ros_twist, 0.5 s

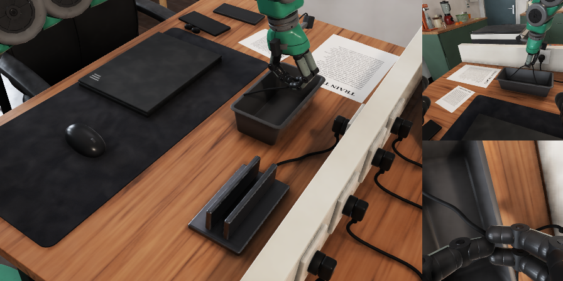R 877 -297 114, 25 -17 -95, 26 -94 23, 0, tips 0 -7 130, 12 2 131, -12 3 131. L 654 89 296, 77 -60 -22, -63 -76 -16, 126, tips 0 75 145, 12 -74 147, -12 -74 147. Camera 263 -937 683, 41 64 -65, 86 -50 5

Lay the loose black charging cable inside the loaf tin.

right_twist: {linear: {x: -0.014, y: 0.041, z: -0.086}, angular: {x: 0.00, y: 0.00, z: 0.00}}
right_gripper: {position: 0.000}
right_thumb: {thumb_x: 0.000, thumb_y: 0.000, thumb_z: 0.000}
right_index: {index_x: 0.000, index_y: 0.000, index_z: 0.000}
right_middle: {middle_x: 0.000, middle_y: 0.000, middle_z: 0.000}
left_twist: {linear: {x: 0.000, y: 0.000, z: 0.000}, angular: {x: 0.00, y: 0.00, z: 0.00}}
left_gripper: {position: 0.126}
left_thumb: {thumb_x: 0.000, thumb_y: 0.000, thumb_z: 0.000}
left_index: {index_x: 0.000, index_y: 0.000, index_z: 0.000}
left_middle: {middle_x: 0.000, middle_y: 0.000, middle_z: 0.000}
